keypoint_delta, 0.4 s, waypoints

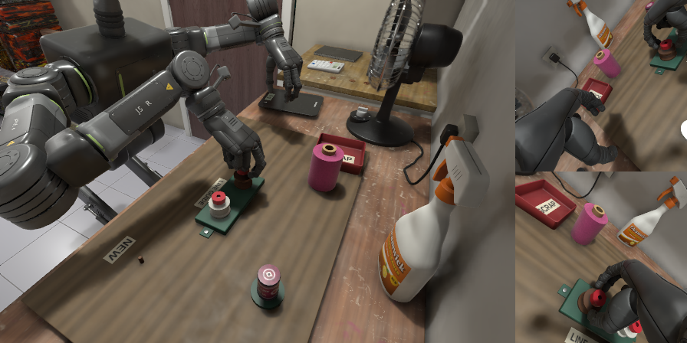R -28 381 459, 0 100 0, 90 0 -43, 38, tips 15 20 124, 24 73 126, 7 74 125, -10 40 66, -22 39 59. L 67 311 705, 0 100 0, -61 0 79, 62, tips 15 -9 124, 24 -85 126, 6 -85 125, -10 -40 66, -21 -39 59. Base. Camera 459, 1 65 76, 100 -2 0

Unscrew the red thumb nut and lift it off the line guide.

R502499501533500536465501466t500500500i500499500r500501500l500499500 L500500500t500500500i500500500m500500500r500500500l500500500 B500500500
